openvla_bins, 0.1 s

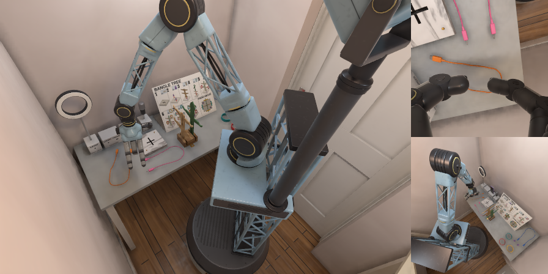R -364 54 1152, -9 67 74, 30 72 -62, 24, tips 0 -27 158, 30 125 157, 0 21 160, -30 125 157. Camera 1902, 7 -66 -74

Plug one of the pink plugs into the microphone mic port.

132 133 132 128 125 124 37 128 128 128 128 127 128 128 126 127 128 127 128
